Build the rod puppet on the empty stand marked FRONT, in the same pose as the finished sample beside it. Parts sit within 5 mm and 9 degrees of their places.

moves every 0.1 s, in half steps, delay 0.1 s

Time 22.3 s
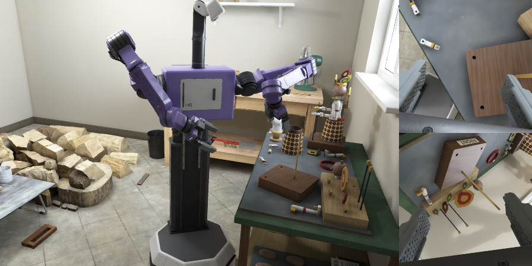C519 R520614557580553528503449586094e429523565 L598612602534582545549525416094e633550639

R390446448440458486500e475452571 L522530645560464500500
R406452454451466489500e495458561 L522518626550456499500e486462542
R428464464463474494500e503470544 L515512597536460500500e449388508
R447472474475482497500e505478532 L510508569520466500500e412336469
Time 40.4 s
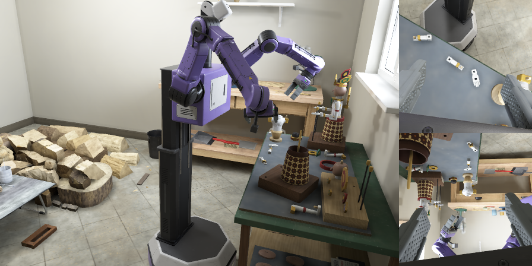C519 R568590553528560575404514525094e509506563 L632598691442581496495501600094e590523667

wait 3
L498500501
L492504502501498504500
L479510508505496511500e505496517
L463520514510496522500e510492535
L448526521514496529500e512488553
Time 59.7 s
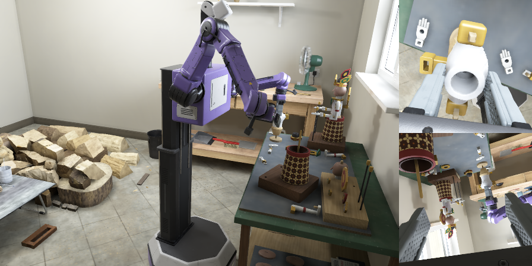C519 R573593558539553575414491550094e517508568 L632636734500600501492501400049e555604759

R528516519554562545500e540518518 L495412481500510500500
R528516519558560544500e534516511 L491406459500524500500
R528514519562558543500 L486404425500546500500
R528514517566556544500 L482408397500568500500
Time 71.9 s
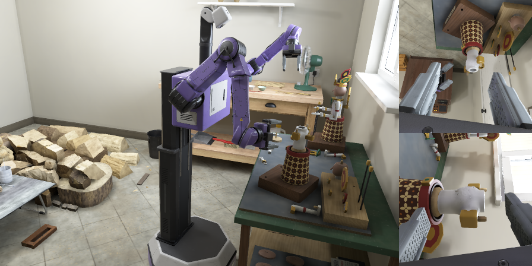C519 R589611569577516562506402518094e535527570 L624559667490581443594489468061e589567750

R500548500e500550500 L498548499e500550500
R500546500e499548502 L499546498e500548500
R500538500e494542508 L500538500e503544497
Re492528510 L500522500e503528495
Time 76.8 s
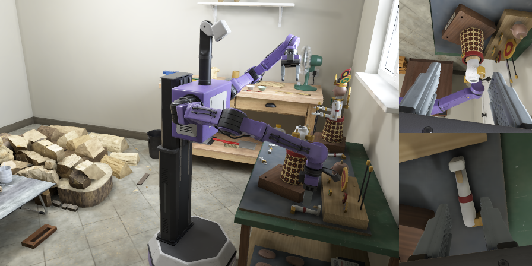C519 R615669529499600508465507407037e536587531 L624570667490581443594489468061e589579749

R499550502
R499536504
R501520502
hold
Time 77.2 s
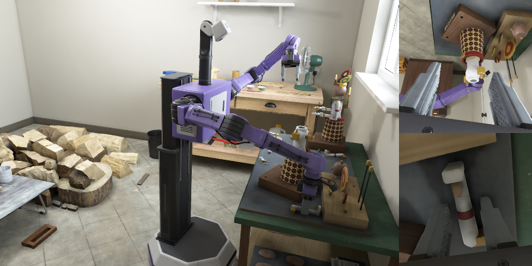C519 R615678529499600508465507407037e538592532 L624570667490581443594489468061e589579749

hold
hold
R500500500498500501462
hold
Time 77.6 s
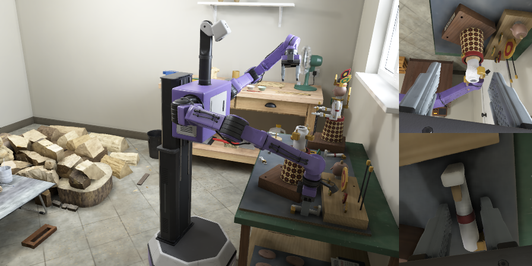C519 R615680530499600508465507407037e538593533 L624570667490581443594489468061e589579749

hold
hold
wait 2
R498472501
R501440502499504496500
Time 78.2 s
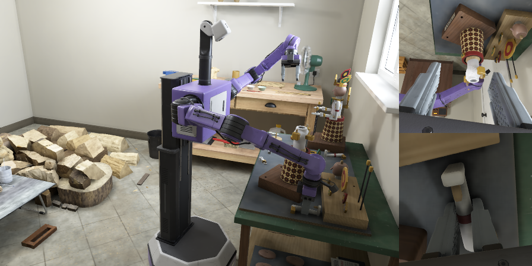C519 R615680529499600507465506407019e538593533 L624570667490581443594489468061e589579749

R504396505497518488500
R506368513493534481500 L499498496498502499508
R510350520490556470500 L506496478493512491500
R513348525489570461500 L516492454487526483500
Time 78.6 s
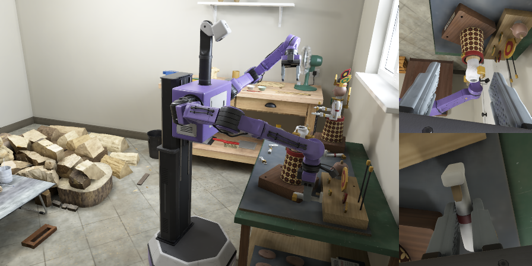C519 R616662531508600503454507412019e533583529 L624570667490581442594489468069e589579749

R516358527493578452500 L525488433479544470500
R518368526500580448500 L528486422470558460500
R518380526505580445500 L526486422464566452500
R516384529511578441500 L525486425460568445500
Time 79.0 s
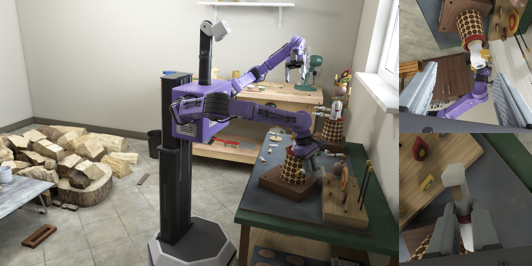C519 R619637535534593490423522440019e521569525 L628568655487575435578468447069e593577746

R515388533516576438500 L524486429459566441500
R515388533519572435500 L524486429458564437500
R516390535525568433500 L525486425457562435500
R516392537530562429500 L529486417458558437500e536510459
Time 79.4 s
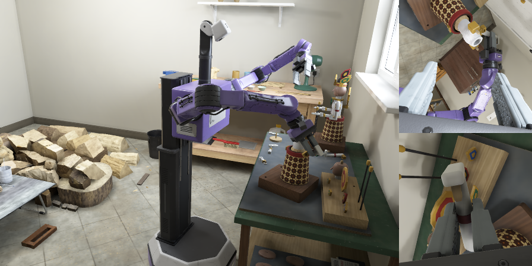C519 R622617541559577476419556481019e513563524 L632566643482563425536433435069e597576741

R517392545534558426500 L534486397462546446500
R518390551537552423500 L539490379469534457500
R519390563541546422500 L540496358480520472500
R519392576543540422500e542518509 L533506350
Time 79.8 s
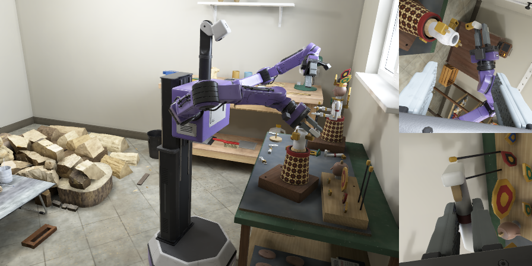C519 R625598549578552465451585518019e510560524 L638564625478553418496416447069e605576731

R521402600541532424500e578566505 L520520362
R523418614539526429500e611610513 L505532384
R522450608532518443500e613612525 L496532416
R516478589524512460500e593588535 L492528442
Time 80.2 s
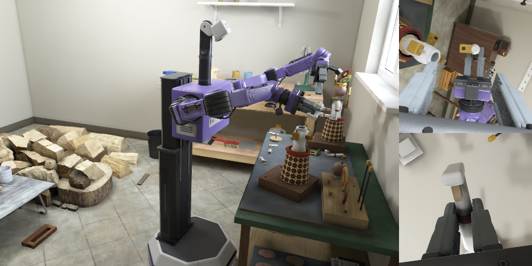C519 R628582566588525459496589545019e522568526 L640568602478552417491415449069e612574714

R509496556e555550526 L493516469
L494508485500498500500
R500502506 L496502495
hold
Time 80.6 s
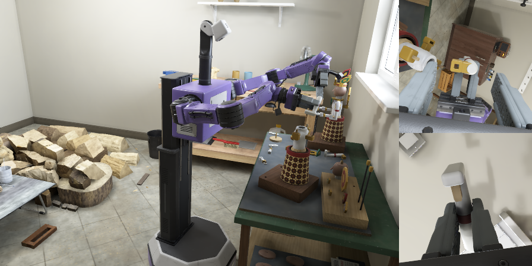C519 R630580575589517457509585552019e533579530 L640571596478552417492414449069e613574709

hold
hold
L490512480500500500490
L479526460499500498500
L474534445
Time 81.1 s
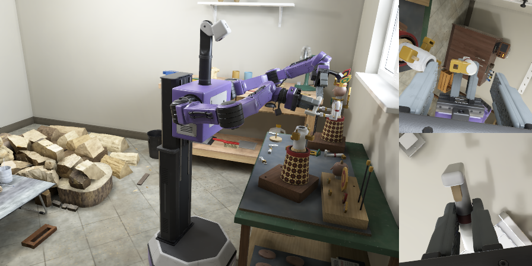C519 R630581575589517457509585551019e533579530 L639571596479551417492414449058e613574709

L481532447
L488526458
L491520469
L495512483
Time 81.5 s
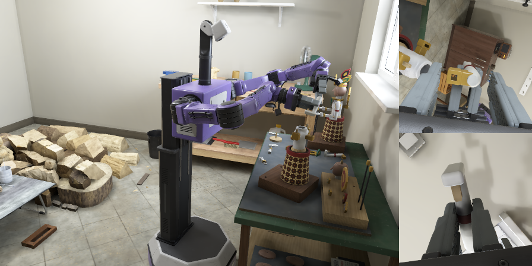C519 R630581575589517457509585552019e533579530 L636577587479552417491414449059e614575705

hold
hold
hold
L500498500500500500460
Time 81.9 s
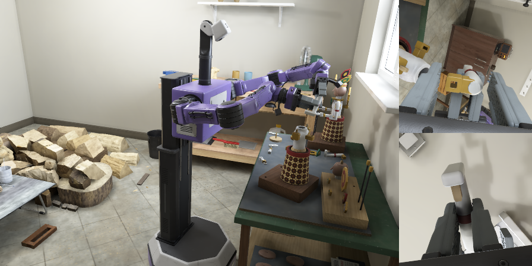C519 R630581575589517457509585551019e533579530 L635578584479552417491414449059e614575703

L500498500500500500460
L500498500500500500460
L498500501500500500490
L498500501500500500490
L498500501500500500490
hold
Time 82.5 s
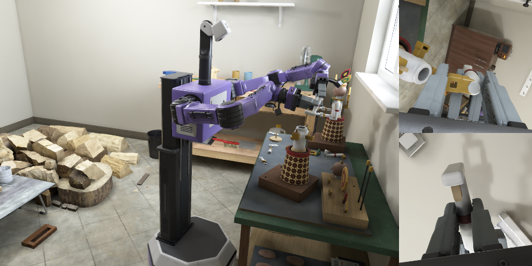C519 R630581575589517457509585551019e533579530 L635578584479552417491414449043e614575703

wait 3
R500498500500502500522
hold
hold
R500500500
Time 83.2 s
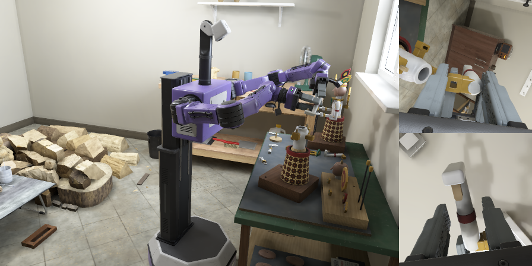C519 R630580575588517456509585551041e534579530 L635578584479552417491414449043e614575703

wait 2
R480496510e496504495
R458492520
R432488531502498499500
R413484532503496503500
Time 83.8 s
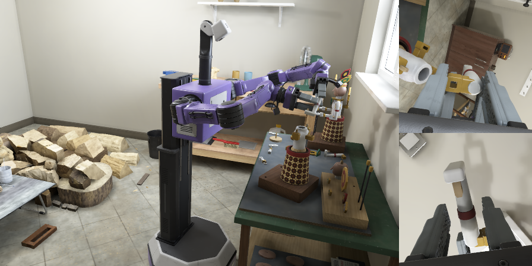C519 R628580576588517456509585551041e533579530 L635578584479552417491414449043e614575703

R393486511510490512500
R378490480517482524500 L497500497
R370496441529472538500 L480504481506500492500
R366500414538462548500 L458508460514502484500e497478468
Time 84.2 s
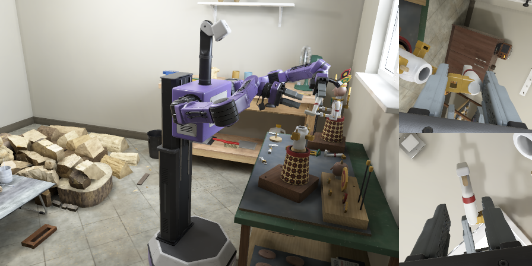C519 R610578579589524462501583556041e525577525 L635578585479551417491414449043e614575703

R369504399545456556500 L434514439528506467500
R371504394546452562500 L422520428540510456500
R373502394549450563500e325520488 L418522427551516444500
R373498392549450563500e348490507 L421524431558520440500
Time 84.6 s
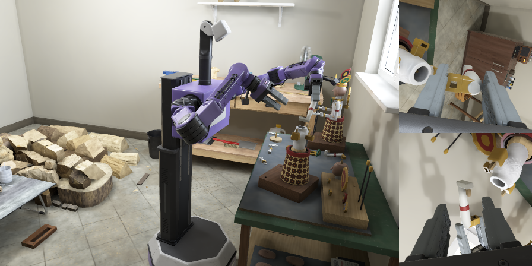C519 R588579563582557493463562569041e495588512 L626580576486565426476425438043e613568695

R374492390545456556500e380480515 L422524434563524441500
R378488390540462549500 L420526435566526446500
R397488404530472535500 L423530440562524454500
R421492422519482524500 L429534447554522464500
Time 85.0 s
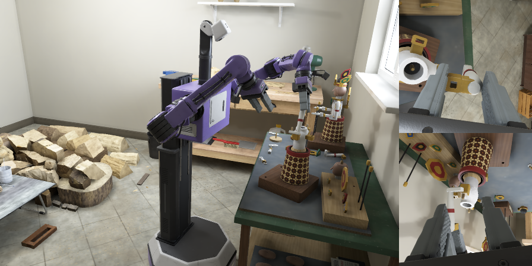C519 R567578544554579529429525566041e472587514 L612585564504589455447464423043e601555670

R454496453510490512500 L454542469541518474500
R480498479 L482548497527512484500
L510548522514508492500e510514499
L527544536e532512526
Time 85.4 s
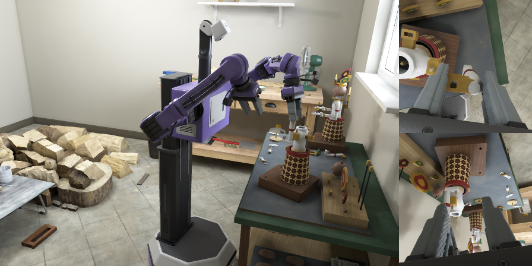C519 R556577534543580541422511561041e468587515 L603592557518596480434497425043e588554651

L530536535
L524528529
L513516517
hold
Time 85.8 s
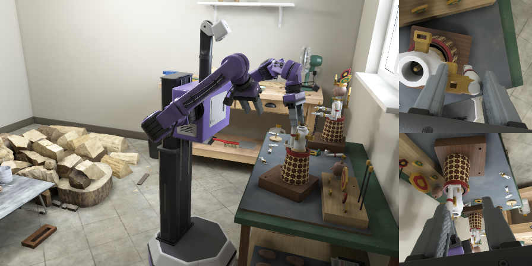C519 R556577534543581540422511561041e468587515 L608598563519597482433500426043e593555656

hold
hold
hold
L501510502
L501518504500498500500
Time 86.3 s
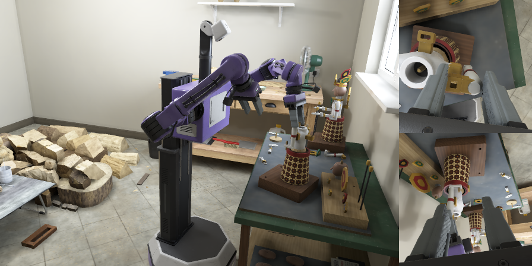C519 R556577534543581540422511561041e468587515 L608599564519597482433500426043e594555657

L503524503
L501522502
L501516502
hold
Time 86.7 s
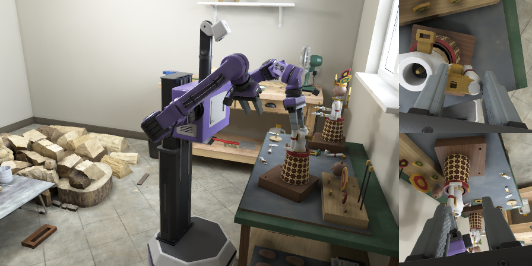C519 R556577534543581540422511561041e468587515 L608603564519597483434499425043e595556658

hold
hold
L500504500
L500510500
L500514500
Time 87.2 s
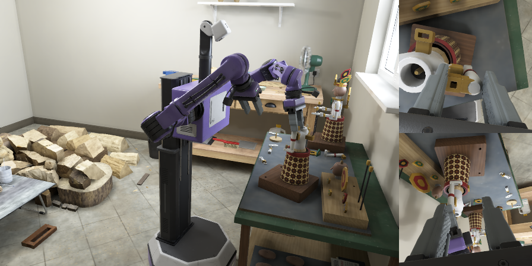C519 R556577534543581540422511561041e468587515 L608604564519597483434500425043e596556658

L500514500
hold
L501504502500500500510
L501500502498500501507
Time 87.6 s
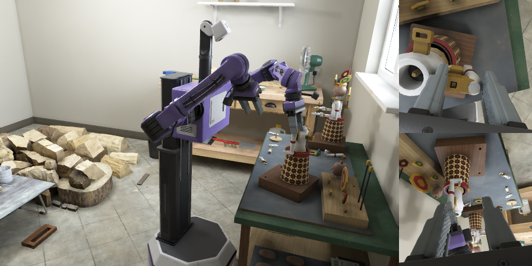C519 R556577534543581540422511561041e468587515 L608606564519597483434500425043e596557658

hold
hold
hold
hold
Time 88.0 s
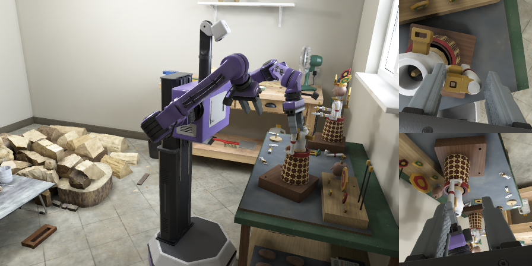C519 R556577534543581540422511561041e468587515 L608606564519597482434499425050e596557658

L497480503
L492458508
L488432518502504499500
L488426530504508499500e493474521
L499444556507518496500
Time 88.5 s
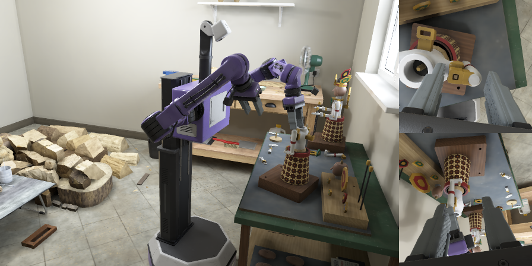C519 R556577534543581540422511561041e468587515 L607600566519597482433499425050e595554659

L513474584509530495500
L531512612517550493500
L542538630523568492500e563530609
L545558635527580493500
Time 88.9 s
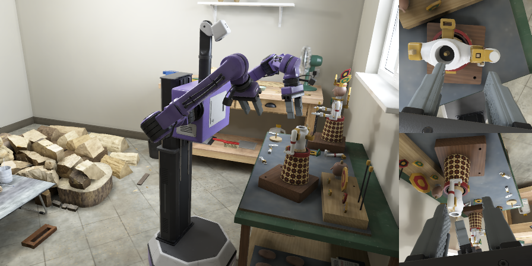C519 R556577534543581541422511561041e468587515 L609594578519597484422505438050e599551670

L546564630529586492500
L546570628529588494500
L548572628530588496500e538572601
L548574628526580497500
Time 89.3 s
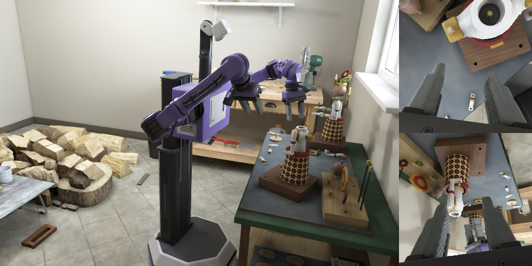C519 R556577534543581540422511561041e468587515 L616603598518598490404515477050e609560689

L547574624522570498500
L539564605516550500500
L529550581513532501500
L515530548506516500500
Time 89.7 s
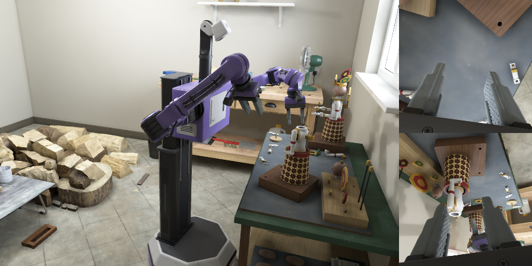C519 R556577534543581540422511561041e468587515 L625616621516599496405516528050e613572707

hold
hold
hold
hold
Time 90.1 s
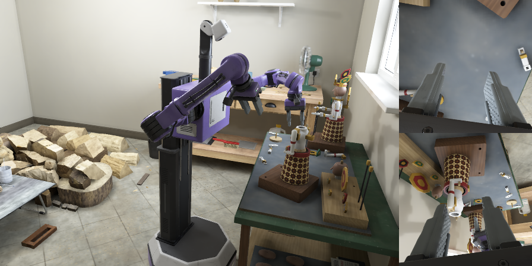C519 R556577534543581540422511561041e468587515 L627620627516599498408515535050e613575712

R500498500
R500490500e502492499 L500490500e501496498
R500474500e502476499 L500476500e501480498
R500456500e502458499 L500456500e501460498
R498442501e504446499 L500442500e499446498
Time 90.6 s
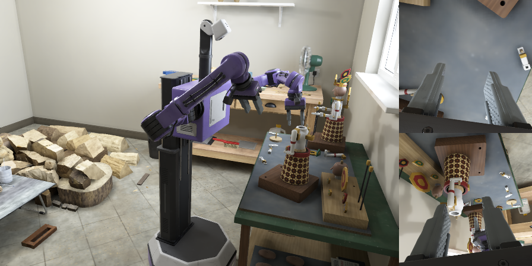C519 R556576534543581540422511561041e468585515 L627619627516599498408515535050e613574712

R498436501e506442498 L500434500e499440498
R498438501e506442498 L500436500e499440498
R500440500e504442499 L500440500e499442498
R501446502e500444500 L500446500e500446500
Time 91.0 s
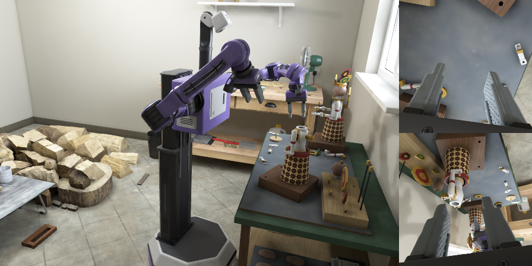C519 R556565534543581540422511561041e469576515 L627608627516599498408515535050e613564712

R501456502e496448501 L501456502e502452499
R501474502e492462502 L501472502e502466499
R500488500
L500498500
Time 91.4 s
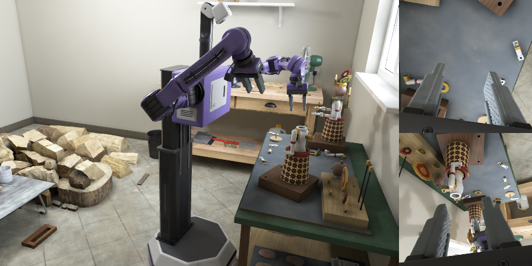C519 R556557534543581540422511561041e469567515 L627599627516599498408515535050e613556712

hold
hold
hold
L516512512498484501519
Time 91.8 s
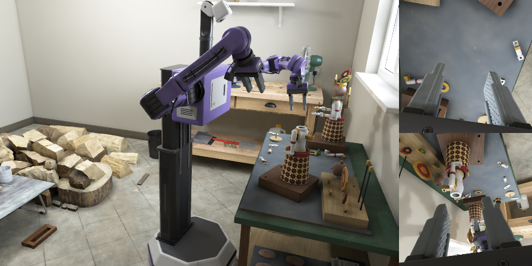C519 R556557534543581540422511561041e468566515 L627599627516599498408515535050e613555712

L532528526496464501500
L547540537492440500500
L553544541489422499500
L552542540487410497500e493514529
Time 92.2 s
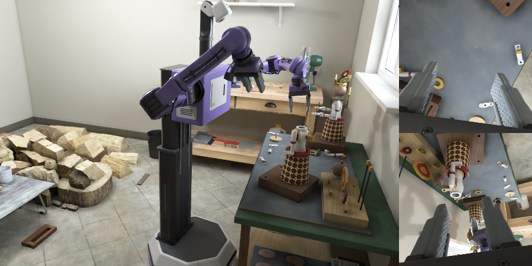C519 R556556534543581540422511561041e468566515 L631603631516599499403516518069e612557715

L548540539485406498500
L543536534485404498500
L540532531485404498500
R500500500 L537530529485404498500
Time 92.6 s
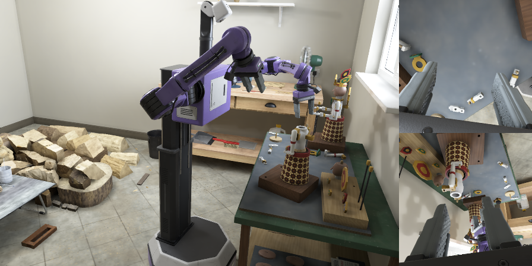C519 R556556534543581540422511561041e468566515 L640610637517599500409516463069e611559720

L537530527484406496500e495506514
L534528526484406496500e497508511
L534528526482404497500
L532526524482404497500
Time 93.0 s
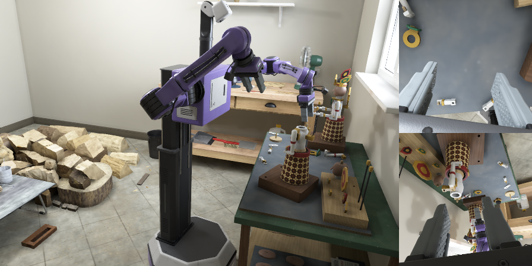C519 R556557534543581540422511561041e468566515 L646616642519598501444511418069e610559722

L532526524482404497500
L532526524482406497500
L529526523482406497500e498504507
L529526523482404495500e498510509
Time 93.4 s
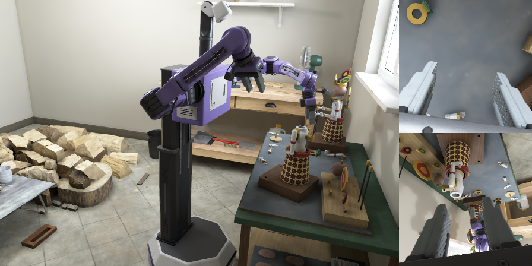C519 R556556534543581540422511561041e468566515 L652620647520598502499502400069e609559723

L529526523482404495500
L529526523480404495500
L529526523480406495500
L531526523480406495500
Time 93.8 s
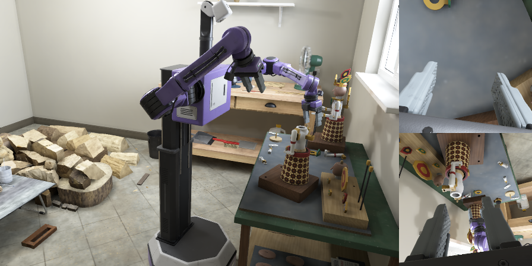C519 R556556534543581540422511561041e468566515 L657625650522598503554490416069e609560724

L531526523479406493500e500502500
L531526523479406493500e501508502
L529526523478406494500
L529528523478406494500
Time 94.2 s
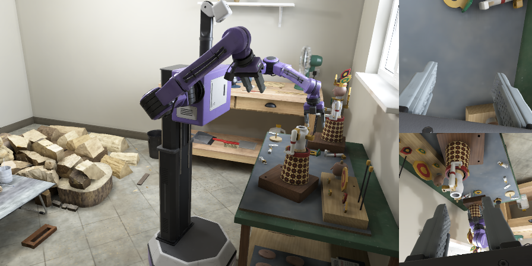C519 R556557534543581540422511561041e468566515 L662630654524597504589480460069e609560724

L532528524478404494500
L532530524478406494500
L534530524478406494500e503510497
L534532524477406492500
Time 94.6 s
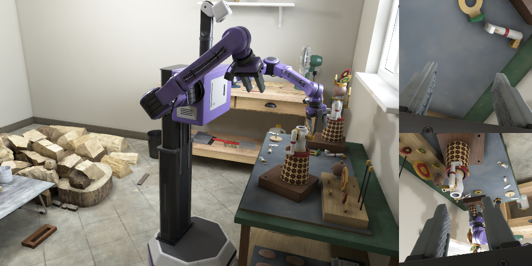C519 R556556534543581540422511561041e468566515 L667634658525597505596475511069e609560724

L534534526477406492500
L537538527475406492500
L537542527475406492500e504512493
L541546528475406490500e506516490
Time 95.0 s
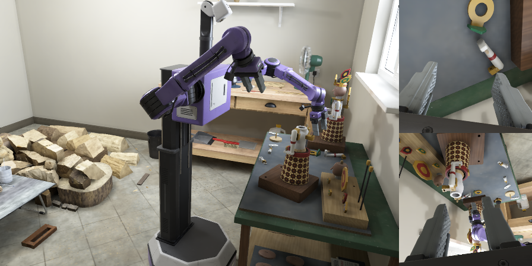C519 R556556534543581540422511561041e468566515 L674641663527596506568477569069e610562723

L543552530476408490500e508522485
L545564529477416492500
L542574526479428493500
L534572520486454495500
